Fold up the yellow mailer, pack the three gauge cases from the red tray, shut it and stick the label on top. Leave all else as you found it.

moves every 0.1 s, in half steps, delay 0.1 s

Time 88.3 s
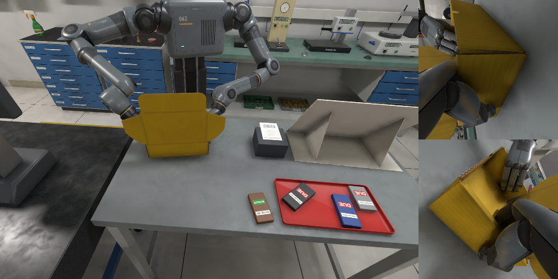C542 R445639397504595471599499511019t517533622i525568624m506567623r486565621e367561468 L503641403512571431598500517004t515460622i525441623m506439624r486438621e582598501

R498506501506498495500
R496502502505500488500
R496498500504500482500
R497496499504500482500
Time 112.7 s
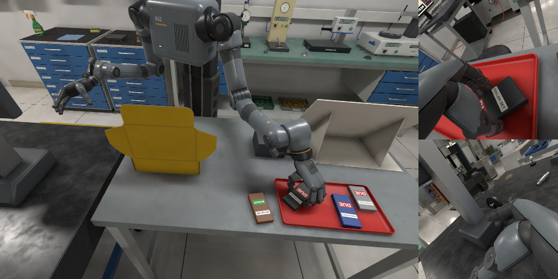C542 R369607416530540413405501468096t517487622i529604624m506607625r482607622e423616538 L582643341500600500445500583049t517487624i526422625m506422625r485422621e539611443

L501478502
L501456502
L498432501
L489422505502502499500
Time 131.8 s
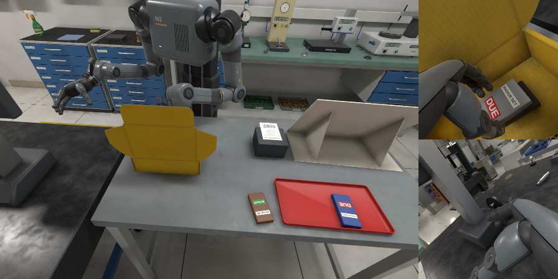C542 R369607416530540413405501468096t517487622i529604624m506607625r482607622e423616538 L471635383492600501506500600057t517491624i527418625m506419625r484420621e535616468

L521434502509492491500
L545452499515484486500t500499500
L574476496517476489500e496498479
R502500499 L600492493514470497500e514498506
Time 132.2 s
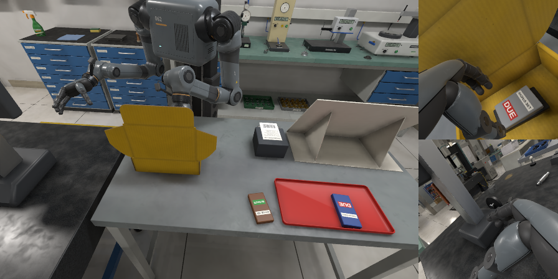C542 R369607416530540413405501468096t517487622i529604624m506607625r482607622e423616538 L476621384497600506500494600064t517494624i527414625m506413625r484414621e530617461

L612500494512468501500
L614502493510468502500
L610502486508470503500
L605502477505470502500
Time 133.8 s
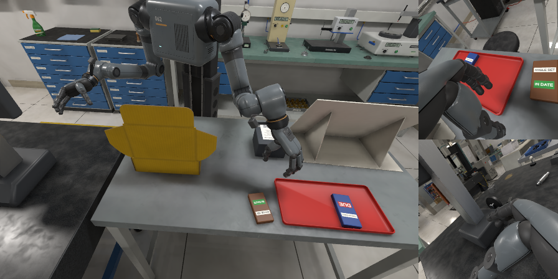C542 R369607416530540413405501468096t517487622i529604624m506607625r482607622e423616538 L561622355491600504424490565063t517493624i527414625m506413625r484414621e544611448

L599508451495472494500
R498500501 L598508450495472496500
L599506451497472495500
L599506451496470493500
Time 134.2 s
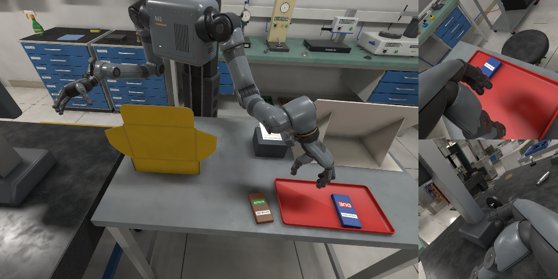C542 R369607416530540413405501468096t517487622i529604624m506607625r482607622e424616538 L586624343493600500411494544063t517493624i527414625m506413625r484414621e548605437

L599506451495470494500
L595508453495472494500
L581520461496478493500
L561534471497482495500
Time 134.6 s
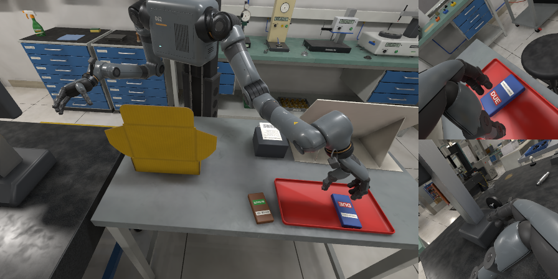C542 R369607416530540413405501468096t517487622i529604624m506607625r482607622e424616538 L607626333497600496403498524063t517493624i527414625m506413625r484414621e551593423

L533542485
L511540495
L500524500
L500508500
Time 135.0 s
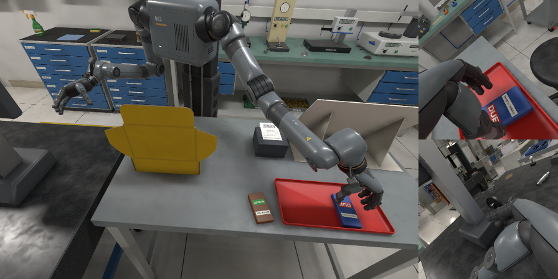C542 R369607416530540413405501468096t517487622i529604624m506607625r482607622e424616538 L615634329499600495401499516063t517493624i527414625m506413625r484414621e552587416

hold
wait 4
L501500502
hold
hold
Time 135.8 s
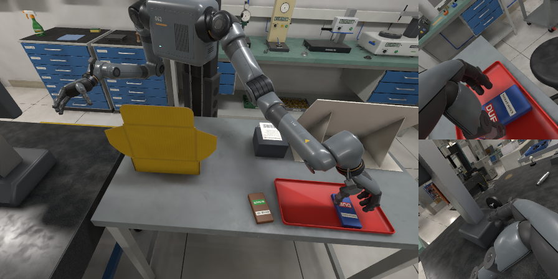C542 R369607416530540413405501468096t517487622i529604624m506607625r482607622e424616538 L616635329499600495401500516063t517493624i527414625m506413625r484414621e552587416

hold
L501516497502500499500
L502532495
L502536495502498499500
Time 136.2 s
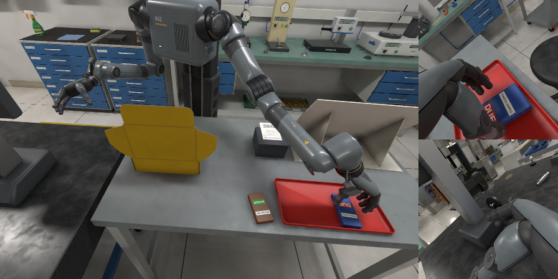C542 R369607416530540413405501468096t517487622i529604624m506607625r482607622e424616538 L616638329500600496401500517063t517493624i527414625m506413625r484414621e551586416

L501532497
L500518500500500500500
hold
R500500500 L501500502
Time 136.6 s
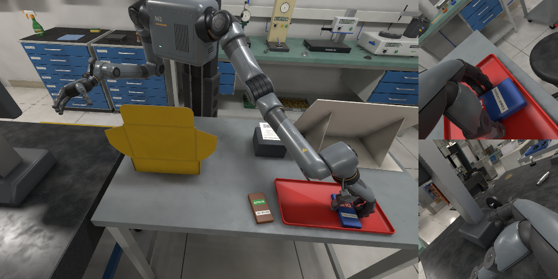C542 R369607416530540413405501468096t517487622i529604624m506607625r482607622e424616538 L616643328500600496401500516063t517493624i527414625m506413625r484414621e550585413

hold
Lt500498500i500502500m500503500r500503500
Lt500492500i499508500m500508500r501509500
Lt500488500i499511500m500512500r501512500
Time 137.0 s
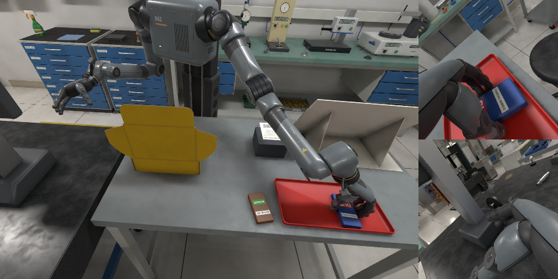C542 R369607416530540413405501468096t517487622i529604624m506607625r482607622e424616538 L616643328500600496401500516061t517492624i527415625m506415625r484415621e550585414

Lt500489500i499511500m500511500r501510500
Lt500496500i500501500m500500499r500501500
L499500498t501485498i500504499m500500499r500501500
Lt502474495i499509498m500503498r500503499
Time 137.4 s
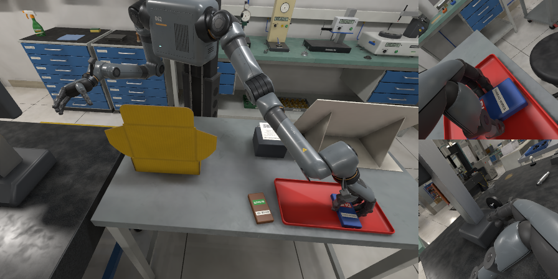C542 R369607416530540413405501468096t517487622i529604624m506607625r482607622e424616538 L616643328500600496401500516051t517489624i526422625m506422625r485423621e550585414

Lt502474495i499512498m500506499r500504499
Lt501473494i499517497m500510498
hold
hold
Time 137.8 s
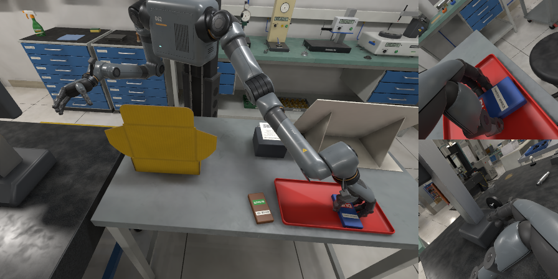C542 R369607416530540413405501468096t517487622i529604624m506607625r482607622e424616538 L616643328500600496401500516049t517485624i527421625m506421624r485421621e550584413

hold
L500496500
L500484500
L499466503
L499444503
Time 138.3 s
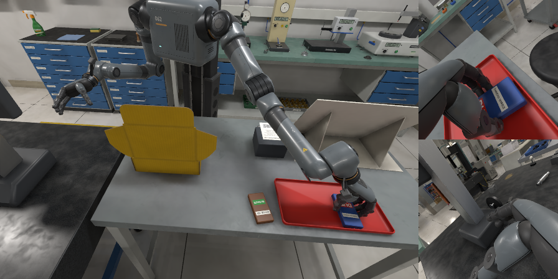C542 R369607416530540413405501468096t517487622i529604624m506607625r482607622e424616538 L616642328500600496401500516049t517486624i526421624m506421624r485421621e550584413

L496428505
L477436512501506502500
L456454520501514502500e507538539
L455474521503514501500e504536538
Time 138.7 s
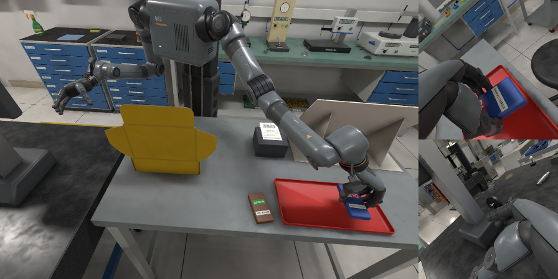C542 R369607416530540413405501468096t517487622i529604624m506607625r482607622e424616538 L614629329499600496402500518049t517486624i526421624m506421624r485421621e552587417

L464486518503510501500
L480496508501506502500
hold
L500500500
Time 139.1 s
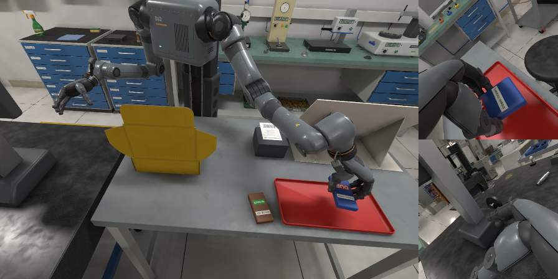C542 R369607416530540413405501468096t517487622i529604624m506607625r482607622e424616538 L607625333498600497403499525049t517486624i526421624m506421624r485421621e552594423

hold
L497498504
L484498508501504502500
L465498516501510502500
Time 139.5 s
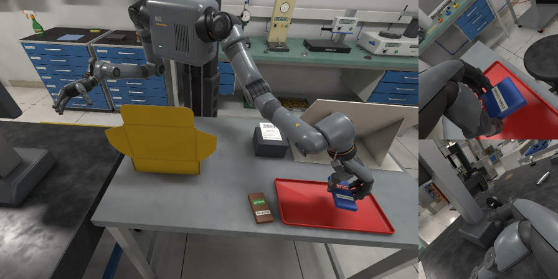C542 R369607416530540413405501468096t517487622i529604624m506607625r482607622e424616538 L606625333498600497403499526049t517486624i526421624m506421624r485421621e552594424

L438496528503518501500
L415494539504524503500
L405492547505528504500
L401492549503528505500
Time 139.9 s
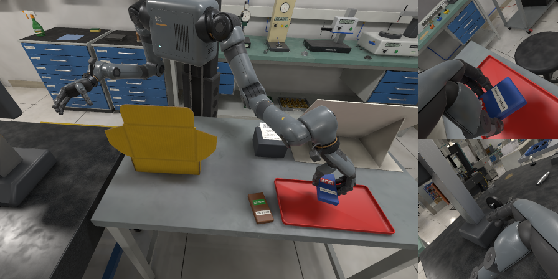C542 R369607416530540413405501468096t517487622i529604624m506607625r482607622e424616538 L594624339497600499407497537049t517486624i526421624m506421624r485421621e549601431

L400494547503528505500e483532554
L402494546505528504500
L403494548505528504500
L403494548505528504500
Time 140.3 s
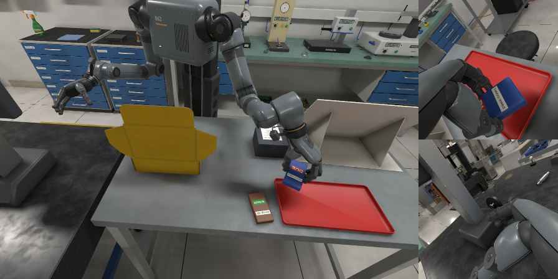C542 R369607416530540413405501468096t517487622i529604624m506607625r482607622e424616538 L573623349494600502417494556049t517486624i526421624m506421624r485421621e545609444

L400494547505530504500
L400492547505530504500
L400494547505528506500e484512535
L400496547507528505500
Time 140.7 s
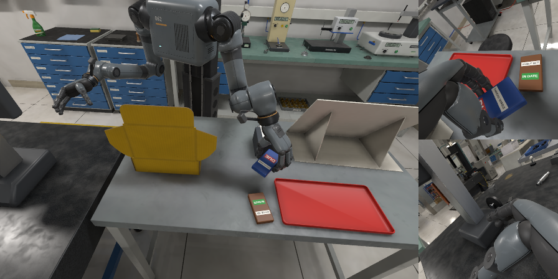C542 R369607416530540413405501468096t517487622i529604624m506607625r482607622e424616538 L552621360492600506431491572049t517486624i526421624m506421624r485421621e540613453

L401498549506530504500
L402498550506530504500
L400498551506528504500
L400498550505528502500e498502523
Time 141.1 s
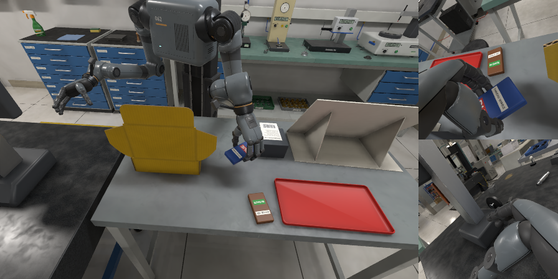C542 R369607416530540413405501468096t517487622i529604624m506607625r482607622e424616538 L531620370491599511448486584049t517486624i526421624m506421624r485421621e537615461

L401500544504528503500e506500515
L402500537501528502500e497502508
L397500526498530501500e489502501
L391498516494530501500e487502493
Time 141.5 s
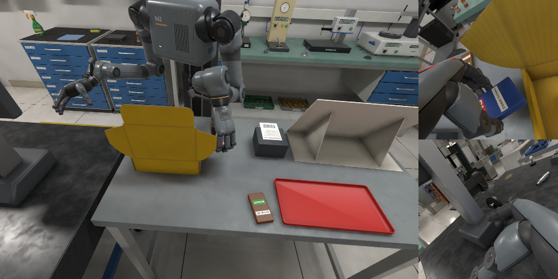C542 R369607416530540413405501468096t517487622i529604624m506607625r482607622e424616538 L510620380493599515466484593049t517486624i526421624m506421624r485421621e536616465

R498500501 L389498508489530501500t503473495i499515498
L390498505487530500500
L392498504487530500500
L396500504488528502500
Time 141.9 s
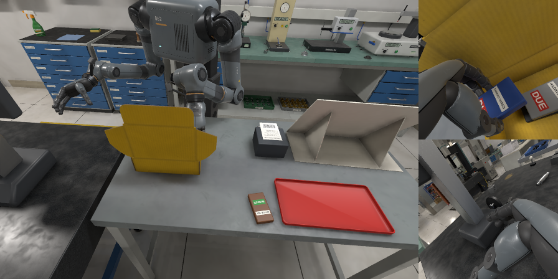C542 R369607416530540413405501468096t517487622i529604624m506607625r482607622e423616538 L486620383497600508488491599049t517486624i526421625m506421624r485422621e533616462

L418516502490522503500
R502500499 L445534502492514502500
L474554502496508502500
L494568501
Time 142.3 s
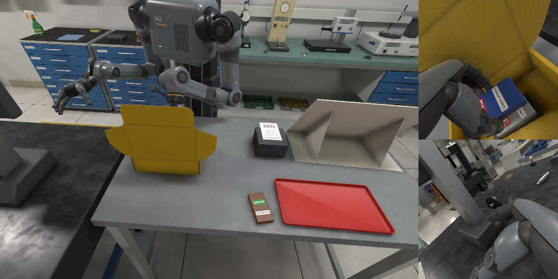C542 R369607416530540413405501468096t517487622i529604624m506607625r482607622e424616538 L468623383497600501505499600049t517486624i526421625m506421624r485422621e530616459

L502558499e523498519
L502536499498500501500
L500516500
hold
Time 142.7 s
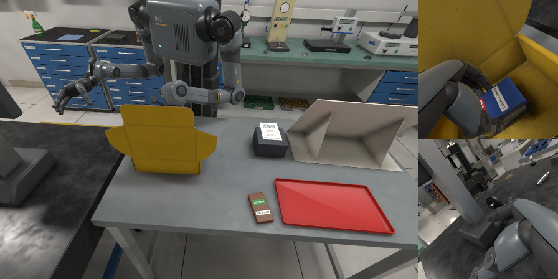C542 R369607416530540413405501468096t517487622i529604624m506607625r482607622e424616538 L467634383497600501506499600049t517486624i526421625m506421624r485422621e534616463

R498500501
L500504500
Lt501479496i499512498m500506499r500503500
R500500500 Lt500493500i500504500m500502500r500501500
L500506500t500501500i500499500m500499500r500499500
L500504500t500501500i500499500m500499500r500499500
L501496502t500501500i500498500m500498500r500498500
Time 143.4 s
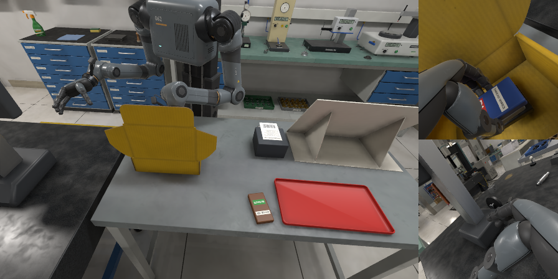C542 R369607416530540413405501468096t517487622i529604624m506607625r482607622e423615538 L467635383496600500506500600051t517488624i527421625m506421625r485421621e534616464

L502458504t500502500i500498500m500498500r500497500
L504422507501498502500t500506500i501494500m500494500r499494500
L511424517504492512500t500510500i501490500m500489500r499489500
L519446524507484521500t500508500i501492500m500491500r499491500e505500509
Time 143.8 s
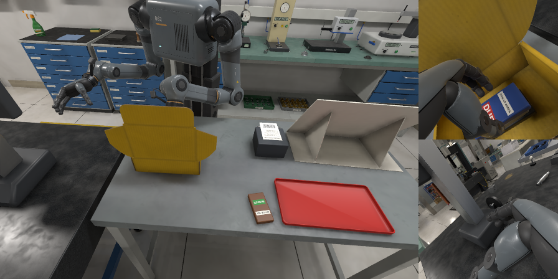C542 R369607416530540413405501468096t517487622i529604624m506607625r482607622e423615538 L467627384495600500506500600057t517490624i527417625m506418625r484418621e532616462

L521462523507482521500m500495500e520498508
L518472518506486517500t500501500e514498509
L509484509
L502496504502498504500
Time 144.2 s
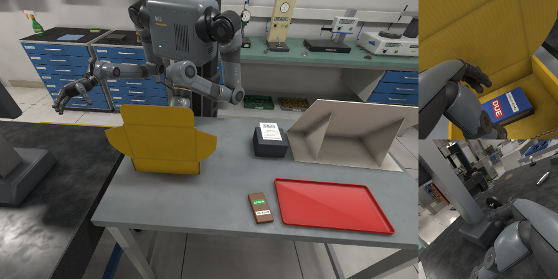C542 R369607416530540413405501468096t517487622i529604624m506607625r482607622e423616538 L471617388481598503495496600072t517498624i528409625m506409625r483409621e534616464

hold
hold
R502500499
B499500508
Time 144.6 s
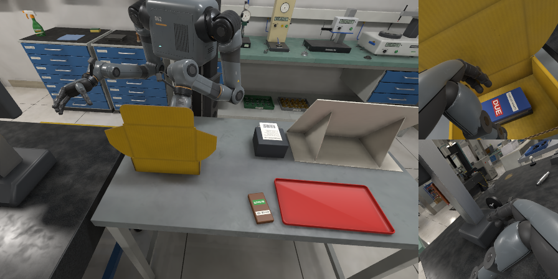C542 R369607416530540413405501468096t517487622i529604624m506607625r482607622e423616538 L471617389479598504494495600072t517498624i528409625m506409625r483409621e534616465

B496500522
R502498499 L502500499 B493500540
B491500554
B489499564
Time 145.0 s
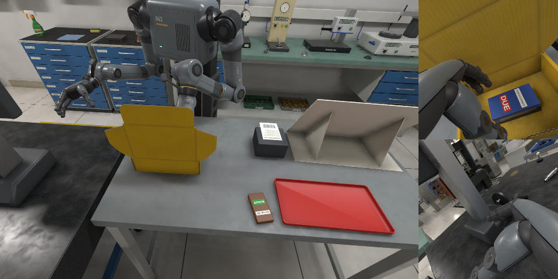C542 R373608413533540414407501464096t517487622i529604624m506607625r482607622e423616536 L476617389479598503490495599072t517498624i528409625m506409625r483409621e537616469

R504500498 L503500501 B488499569
B488499571
B489499567
B489499560
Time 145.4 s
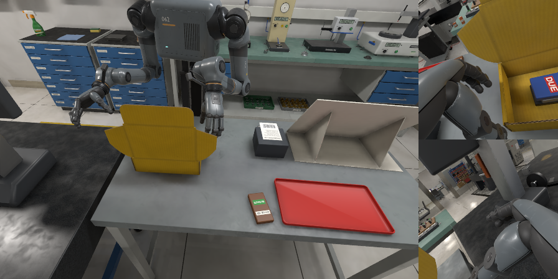C542 R399607397551540424417501444096t517487622i529604624m506607625r482607622e421616529 L505617397479598499468495595072t517498624i528409625m506409625r483409621e546616486

R498500501 B491499550
B494500537
B496500521
R496502500 L496500497
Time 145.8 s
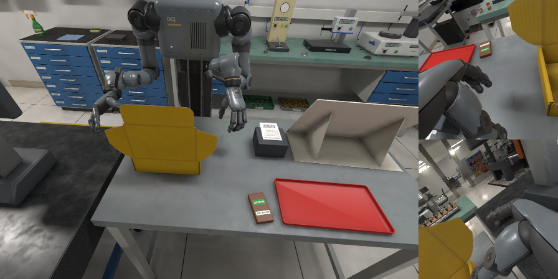C542 R420607390563540433427501432096t517487622i529604624m506607625r482607622e420616523 L524617406479598495454495589072t517498624i528409625m506409625r483409621e550616501

hold
hold
hold
hold
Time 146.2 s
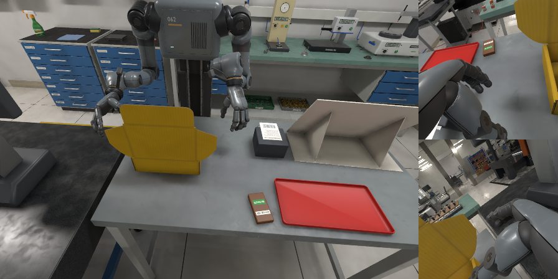C542 R421607389563540434427501431096t517487622i529604624m506607625r482607622e420616523 L525617407479598495453495588072t517498624i528409625m506409625r483409621e550616502

R500500500 L500500500
hold
hold
hold
hold
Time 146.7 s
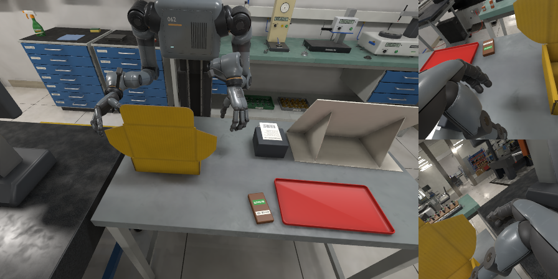C542 R420607389563540433427501431096t517487622i529604624m506607625r482607622e420616523 L525617407479598495453495588072t517498624i528409625m506409625r483409621e550616502

L497496490495498507500t500505500i500495500m500495500r500495500
R501500497e486498498 L491492478488496515500t500510500i501489500m500489500r499489500
R502500495e479498498 L486492469484494522500t500514498i501488500m500485500r499486500e501500506
R503500492e481500494 L483490466482494525500e514498506
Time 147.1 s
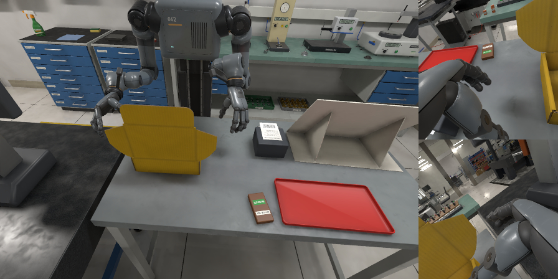C542 R421607389563540434427501431096t517487622i529604624m506607625r482607622e418615523 L523616403472595489451496587088t517505624i528401625m506402625r483401621e549616502

R503500489e484500490 L483488464480492526500i500495499r499494500e505500509
R507498487e485500488 L485488463478492527500e490502512
R506498486e486500485 L483490464478492527500r500499500e497500511
R505498484e487500484 L482490464480492526500e508498507
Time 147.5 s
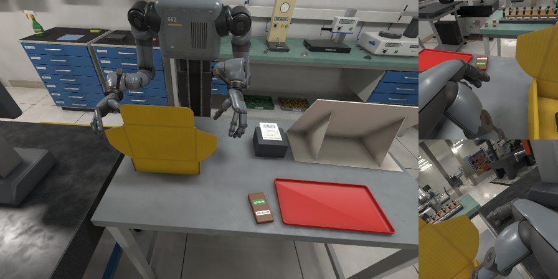C542 R422607386563540434427501431096t517487622i529604624m506607625r482607622e415615521 L519613395455585473447499585096t517513622i529395624m506393625r482393621e549616504

R507498483500498500500e486500482 L483490464480492526500e501498506
R509498482e486500482 L485492463480494526500e498500505
R507500483e486500482 L483492464478492527500e504500503
R507498483e487500484 L481492463478492527500e506500499
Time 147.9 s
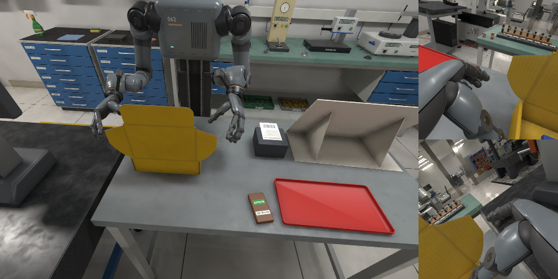C542 R423607383564540434428501431096t517487622i529604624m506607625r482607622e411615517 L515611386442570459443500582096t517513622i529394623m506393625r482393621e550616505

R507498483498500501500e494500483 L481490463480492526500e503500496
R507498483 L483490462480492526500e496500493
R507500483 L483492462480492526500e489502492
R510498479499502498500 L482494460480492526500e477506487
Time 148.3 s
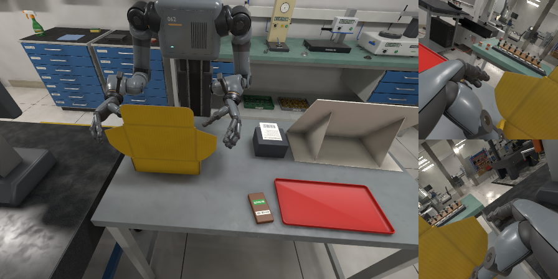C542 R424607379564539434428500431096t517487622i529604624m506607625r482607622e410616514 L511608378434553447438501578096t517513622i529394623m506393625r482393621e551616503

R518498457495512496500e534510462 L473494447483482520500e453510470
R530500440492524493500e557510448 L463498438489474513500e438508453
R533500458e545506465 L464500460495482507500e456504467
R528500493499506498500e517502494 L472500494497494504500e487500493
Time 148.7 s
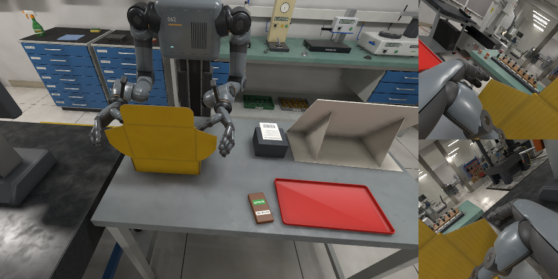C542 R428606370558535427422500437096t517487622i529604624m506607625r482607622e417617506 L505607367435536433429500570096t517513622i529394623m506393625r482393621e542617497

R521498519e496500513 L481496521e511498508
R518498531e484498522 L485496532e524498512
R516498535e477498530 L487498536e532498518
R521498536e472496533 L484500540e531496520
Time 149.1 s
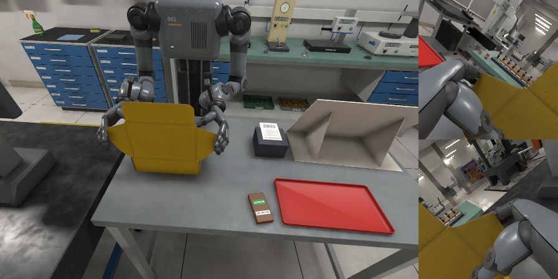C542 R433606373556535425420500440096t517487622i529607623m506607625r482607622e417617507 L500606370436534431426500568096t517513622i529391622m506393625r482393621e543617497

R531498547502494504500e467492537 L474502550503506496500i500504502e524496528
R540500556505490504500e473492539 L465500559505510493500i499507503e516496532
R533500546505486506500i500496502e476492528 L469500550507514492500i499509504e513496525
R519502528506482508500e464490514 L482502532507518492500i499507503e526494511
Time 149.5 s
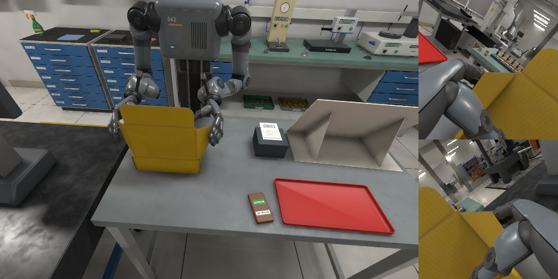C542 R439606383559537428422500437096t517487622i529607623m506607625r482607622e412616515 L495606380435537434429500570096t517513622i529392623m506393625r482393621e548617503

R513502520508480507500i500498501e448486504 L489502522507520492500
R510500520508480507500e442484501 L492502520507520492500
R506498517506480508500 L495500516505520493500i500501500
R504496512506480508500 L495498512505520493500
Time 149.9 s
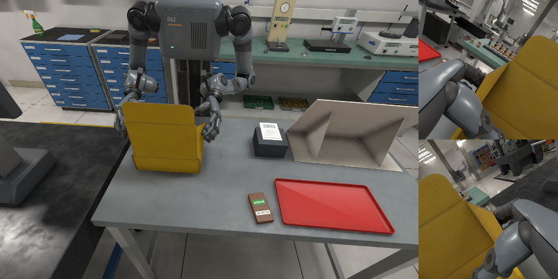C542 R442607388566544439432500427096t517487622i529606623m506607625r482607622e403613517 L493607386429544446439500580096t517513622i529397624m506393625r482393621e555615504

R504496507505480506500 L496498509505520493500i500499500
R503498505504480507500 L496500506505520493500
R505498504505480509500 L498500505506518490500
R504496503505480511500 L499498503505518488500i500499500
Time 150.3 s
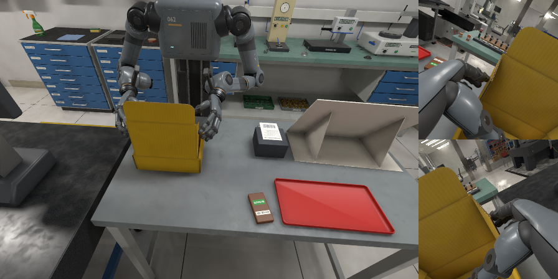C542 R442607390571550451443500418096t517487622i529607623m506607625r482607622e390608514 L492607388424550458451500587096t517513622i529395624m506393625r482393621e565612500

R503496501505482511500 L498498501505520488500
R503496501505482511500 L498498501506520490500
R500498500505480511500 L500496500506520490500
R497498499505480511500 L504498500503520489500
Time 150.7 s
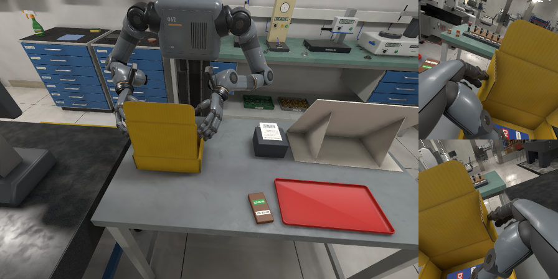C542 R443606391573558463454500411096t517487622i529607623m506607625r482607622e380602509 L492607389424557471464500593096t517513622i529392623m506393625r482393621e574607493

R496496500504480512500 L506498499503520487500i500504501
R494496501503482510500 L506498499503518489500
R497498499503488505500i500497501 Li500504502
L500500500501504497500i500505502
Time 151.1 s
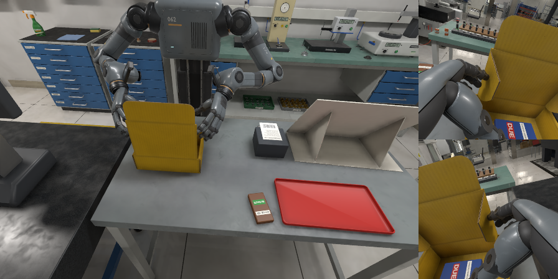C542 R441606391572564474466500406096t517487622i529606623m506607625r482607622e370593504 L494606389425564481476500597096t517513622i529392623m506393625r482393621e583599486

L498500501
hold
hold
Ri500499500 Li500505501
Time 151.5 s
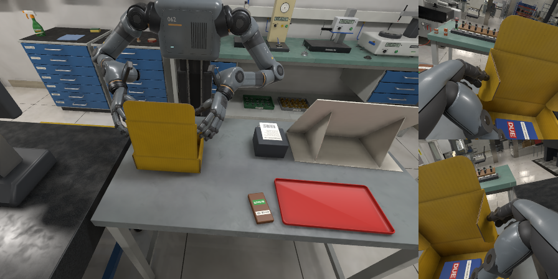C542 R441606391572564475467500406096t517487622i529605624m506607625r482607622e369591503 L494606389426565482476500597096t517513622i529393623m506393625r482393621e584599485

hold
hold
Ri500501500
Ri500502499 Li500504502
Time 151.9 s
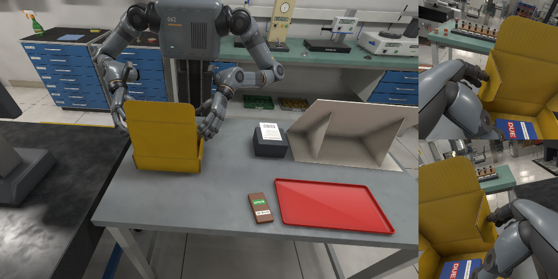C542 R441606391572564475467500406096t517487622i529603624m506607625r482607621e369591503 L494606389426565482476500597096t517513622i529395623m506393625r482393621e584599485

Li499505502
Ri500502499
hold
Li500504501
